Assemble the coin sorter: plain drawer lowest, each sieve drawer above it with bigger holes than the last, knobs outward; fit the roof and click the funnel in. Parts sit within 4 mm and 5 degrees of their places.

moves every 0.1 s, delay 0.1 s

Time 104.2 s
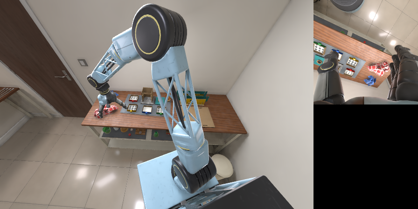C548 R418656373499600500406499466152t500408676i530590678m500590678r470590678e505523330

hold
Ri500503499r500503499
Ri500513494r500513494
Ri500520490r500520490
Ri500528483r500528483
Ri500522485r500522485
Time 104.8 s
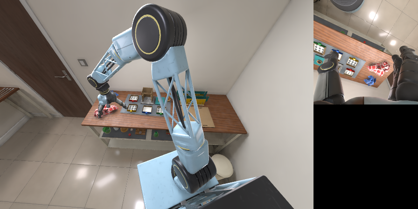C548 R418656373499600500406499466152t500408676i530606671m500590678r470606671e505523330

Ri500512491r500512491
Ri500506495r500506495
Ri500503497r500503497
hold
R503503502499504501500t500504500m500497500
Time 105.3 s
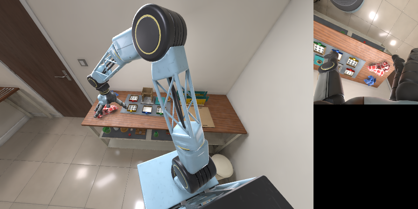C548 R418656373499600500406499466152t500407676i530623659m500590678r470623659e505523330

R506509506498511502500t500507500m500493500
R511516511496519503500t500510500m500490500
R515522514495527504500t500510500m500490500
R517525516494532505500t500510499m500490499
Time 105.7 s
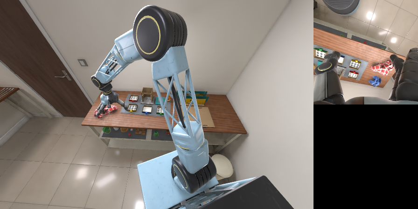C548 R420660376496600497402496481145t500414676i530621660m500583679r470621660e505524332

R518526517494533506500t500508499m500490499
R518526517494533506500t500507500m500489500
R519526517494533505500t500506500m500489500
R519526516494532505500t500507500m500489500
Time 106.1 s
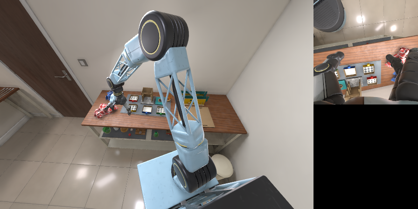C548 R427671383486599492406489531121t500425676i530621660m500570678r470621660e508526338

R518527516494533506500t500507500m500489500
R518527516494533506500t500508500m500489500
R518526516494533506500t500508499m500489500
R518526516496533506500t500509500m500488500
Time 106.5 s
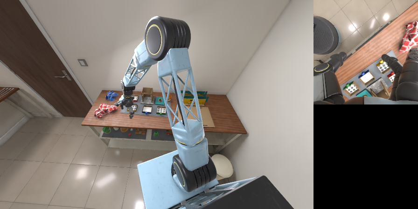C548 R435683391475596492433488573101t500432676i530621660m500556678r470621660e511530345

R518526516497533506500t500509500m500488500
R517526515498533507500t500509500m500488500
R517527515500533507500t500509500m500488500
R517527516502533506500t500509500m500488500
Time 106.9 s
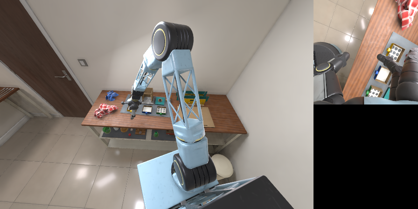C548 R442694398464593502478490597077t500442676i530621660m500542678r470621660e517534353

R516526515503533506500t500510500m500495500
R515526515504533506500t500511500m500495500
R516526515506533506500t500511500m500496500
R515526515507533506500t500512500
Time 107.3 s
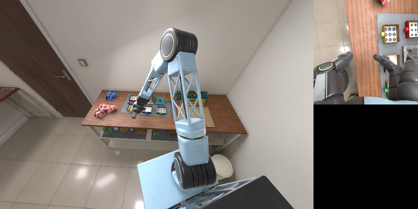C548 R450706406463590523529487595057t500453676i530621660m500533678r470621660e525542363

R514526515508533506500t500512500m500498500
R514527515508533505500t500504499i500503497m500494499r500503497
R513527515507533505500t500511497i500500499m500481494r500500499
R512527516507534505500t500503500i500504496m500501500r500504497
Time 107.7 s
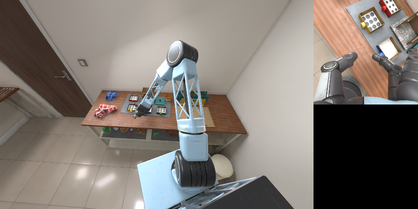C548 R458718413474584548572483568040t500464676i530621660m500528678r470621660e532558377

R512527517508534505500t500503500i500505496m500501500
R513527517508533505500t500500501m500511503r500503497
R512526516507532505500r500505496
R510522514506528504500
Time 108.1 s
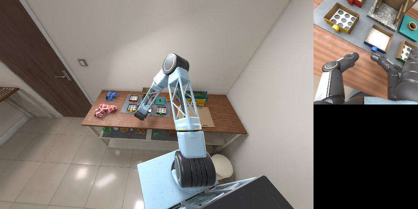C548 R465729420496577563596486523033t500468675i530623659m500525677r470621660e528577387

R507516511505521502500r500505496
R503509506504512501500r500504496
Rr500502498
hold
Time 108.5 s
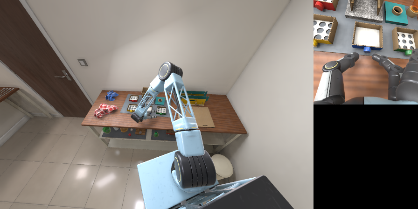C548 R469736425514573567599489491037t500469676i530624657m500529678r470624658e522589391

R499500500500500500500
hold
R502503504
R505509511
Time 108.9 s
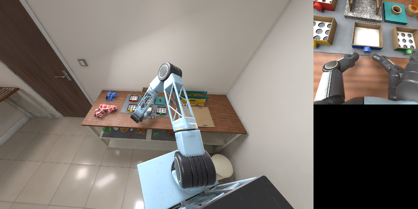C548 R469737425514573567599490490037t500468676i530625657m500529678r470625656e522590391

R506513514t500503500m500496500
R505513512t500504500m500495500
R503508508t500504500
R501504504t500504500m500495500
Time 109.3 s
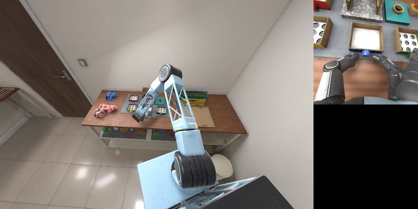C548 R471741430515573567599489490032t500470676i530625657m500526678r470625656e523593392

R500501502t500504500m500495500
Rt500504500m500495500
Rt500504500m500495500
Rt500501500m500499500
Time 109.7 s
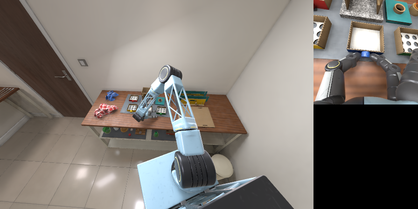C548 R471743431514573567599490490023t500475676i530625657m500521678r470625656e523594393

Rt500510497i500498502m500484494r500496503
R500494501t500520492i500494505m500469485r500493506
R499485503t500527487i500492506m500460477r500493506
R497481512498498500500i500492506m500462479r500492506e509484496
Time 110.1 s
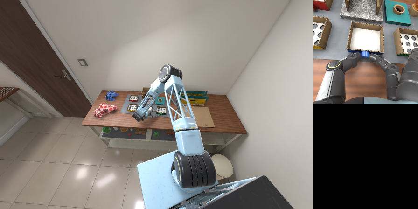C548 R471741431514573567599490490018t500477675i530621660m500518677r470621660e523593392

R493484525495495500500t500527488i500492506m500461479r500492506e514486497
R495490531495495500500i500492505m500461478r500492506e512490498
R499497526496497500500i500492505r500492505
R501500515498498500500i500492505r500492505
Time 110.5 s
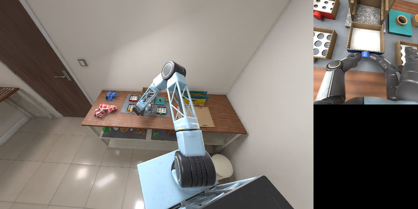C548 R468735441511577563599489496017t500477675i530610668m500518677r470611667e527588391

R501500506i500492505r500492505
Ri500492505r500492505
Ri500491504r500492504
hold
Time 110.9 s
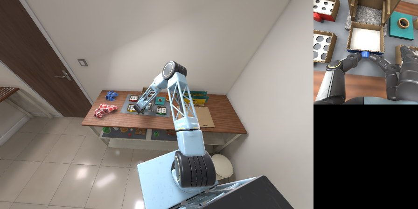C548 R469735444510577563599489497017t500477675i530601673m500518677r470602673e529587391

R501501504501499501500i500495502
R502504509501498502500r500497501
R503505510
R504502506500501500500
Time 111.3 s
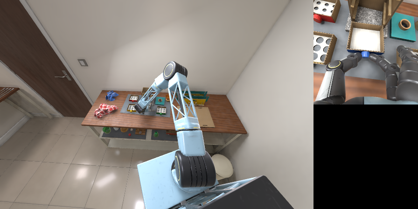C548 R469737446508577563600491499017t500477675i530595676m500518677r470596676e530588392

R501501503501503500500
R496501504502506500500
R495503509503505500500
R497505514505503499500
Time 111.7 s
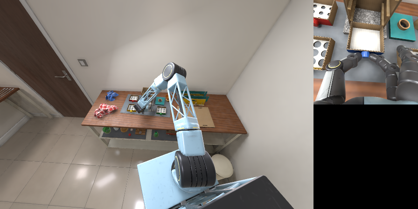C548 R468737448511576564599491493017t500477675i530595676m500518677r470595676e529590392

R500504512505501499500
R500502505503500500500
hold
hold
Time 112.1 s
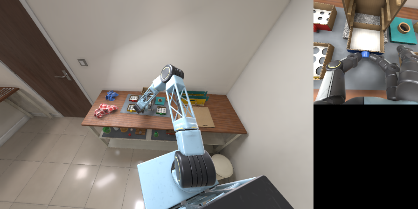C548 R468739452513572568599490491017t500477675i530595676m500518677r470595676e526594393

R500500502
R501499509
R502499517
R504499526
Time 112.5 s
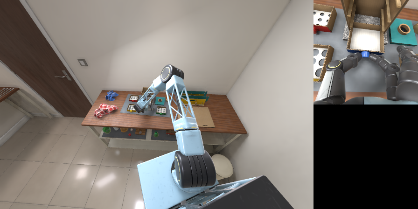C548 R468738454513572568599491491017t500477675i530595676m500518677r470595676e526594393

R505500532
R504499530
R503499524t500520492m500469486
R502500517t500507498m500489496
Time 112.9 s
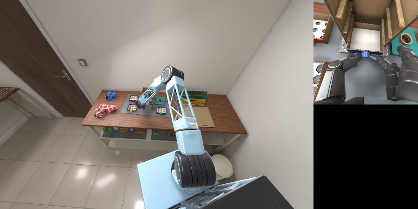C548 R470738467513572568599491491017t500477675i530595676m500518677r470595676e527596394

R502500512t500499500m500500501
R501500507m500500499
R501499503m500500499
Rt500500499m500500499
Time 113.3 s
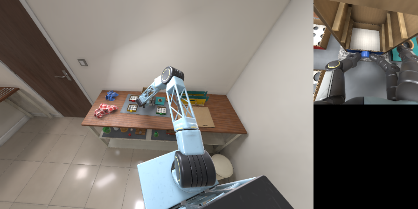C548 R470738472513572568599491491021t500475675i530595676m500520678r470595676e527597394

R500500501t500497500m500502500
Rt500492500i500510495m500508500r500510495
R500500500t500491500i500519489m500509500r500519489
Rt500495500i500520488m500507500r500520488
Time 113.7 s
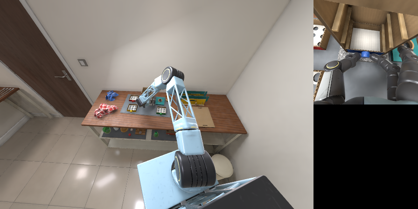C548 R470739472513572568599491491030t500471675i530600674m500525678r470600674e527598394

R500498498t500499500i500518488m500503500r500518488
R499494492t500501501i500513491r500511492
R496488485i500508494r500508494
R487484480499500500500i500504496e497486496
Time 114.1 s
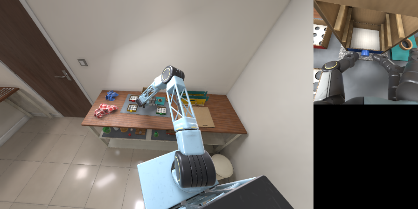C548 R470737470513572568599491491038t500468676i530622659m500529678r470621660e527596394

R476484481498500499500r500503497e488488495
R465492493498501497500i500501499r500501499e475502497
R455500506497501497500e465513498
R451505512497501497500e462522499
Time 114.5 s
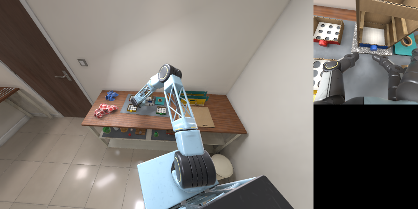C548 R458732465514574566599488491037t500469676i530625657m500529678r470624657e522593392

R452504513497501497500
R453504511497501497500
R453503512498501497500
R454504511498501497500
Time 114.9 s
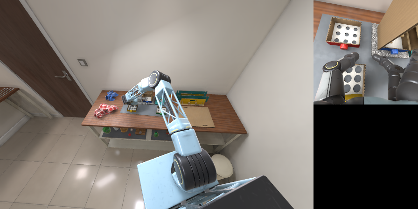C548 R438734469519576562598483490037t500469676i530625657m500529678r470625657e506603391

R459504511498500497500
R468503508499500498500
R479501505500500499500
R490500503
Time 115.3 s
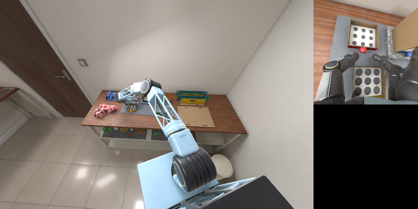C548 R422735473523577559597479490037t500469676i530625657m500529678r470625657e491615388

hold
hold
hold
R502506505
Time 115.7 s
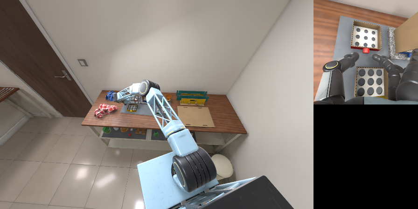C548 R420736474523577560597479490037t500469676i530625657m500529678r470625657e489617387

R504514510t500502500m500499501
R505517512t500506500m500496501
R505513510m500496500
R503507506t500506500m500494500
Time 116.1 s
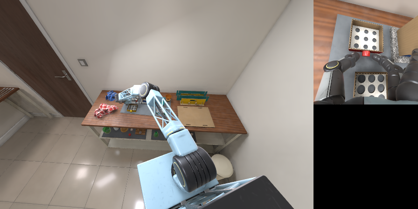C548 R422741477523577560597479490032t500472676i530625657m500527679r470625657e489622387

Rt500506500m500494500
R500501500t500505500m500495500
Rt500505500m500494500
Rt500501499m500498499
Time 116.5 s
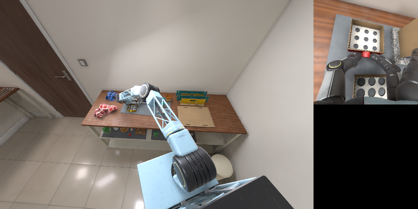C548 R422742479523577560597479490021t500477676i530625657m500522679r470625657e489624387

Rt500511496i500497503m500483493r500496503
R500499500t500521491i500493506m500468485r500493506
R500489500t500524489i500493506m500464482r500493506
R501478498t500518492i500492506m500472487r500492506
R503470486498500500500t500513495i500492506m500480492r500492506
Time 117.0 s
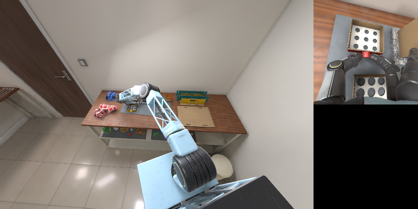C548 R422741478523577560597479490017t500479675i530619662m500519677r470619662e489623387

R504470471497501501500t500511496i500492506m500482493r500492506
R507478458496501501500t500513495i500492505m500480492r500492505
R512487451494502500500t500516493i500492505m500475489r500492505
R519492451493502500500t500519492i500493504m500471487r500492505
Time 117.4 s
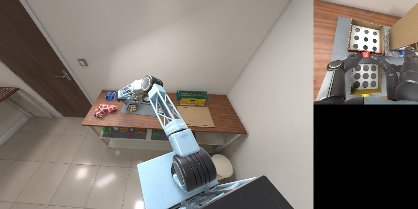C548 R424729468522579557598480490017t500479675i530610669m500520678r470610669e495607388

R527492454493502501500t500521491i500492504m500468484r500492505e529471503
R536493461494502501500t500524489m500464481r500494503
R544494469494502500500t500526487i500494503m500461478r500497501
R548494475494502500500i500494503r500499500
